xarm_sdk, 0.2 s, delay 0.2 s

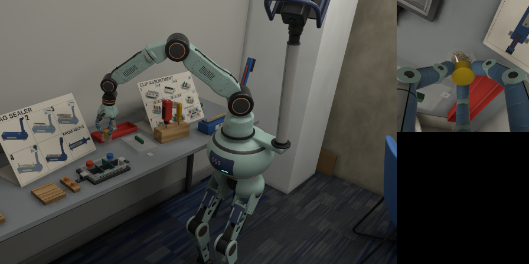R 385 -459 119, 0 -13 -99, -1 -99 13, 25, tips 0 -21 146, 18 10 146, -17 10 146. Base. Camera 1342 916 920, -69 -58 -43, -67 74 8
arm.set_servo_cartesian([385.0, -459.3, 118.6, 172.5, 0.0, -0.7])
arm.set_gripper_position(147)
arm.move_thumb(0.0, -20.6, 145.7)
arm.move_index(17.9, 10.1, 146.1)
arm.move_middle(-17.1, 9.7, 146.2)
base.move(0.0, 0.0, 0.0)

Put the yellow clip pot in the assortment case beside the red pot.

arm.set_servo_cartesian([468.1, -380.4, 122.9, 172.9, -0.2, -0.2])
arm.set_gripper_position(59)
arm.move_thumb(0.0, -6.4, 138.8)
arm.move_index(-2.2, -1.0, 135.1)
arm.move_middle(3.5, -1.3, 134.8)
base.move(0.2, 0.0, 0.0)
